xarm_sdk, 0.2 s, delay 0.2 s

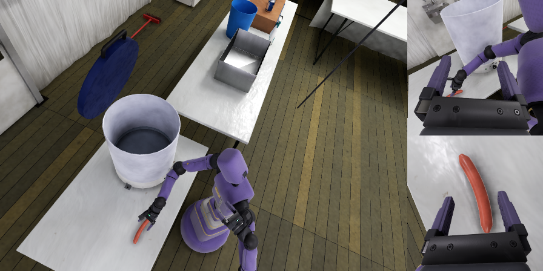R 517 -43 79, 60 32 -73, 46 -89 -1, 63. L 196 103 528, 28 -96 -7, -91 -25 -34, 68. Camera 568 276 1552, -35 -44 -82, -91 38 18
right.set_servo_cartesian([517.4, -42.7, 78.9, -179.0, -42.8, 26.6])
right.set_gripper_position(793)
left.set_servo_cartesian([195.6, 103.3, 528.2, -101.5, -70.0, -152.6])
left.set_gripper_position(850)

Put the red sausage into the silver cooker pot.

right.set_servo_cartesian([531.9, -32.5, 48.9, -178.9, -43.1, 27.5])
left.set_servo_cartesian([195.8, 103.2, 527.7, -101.7, -69.9, -152.4])
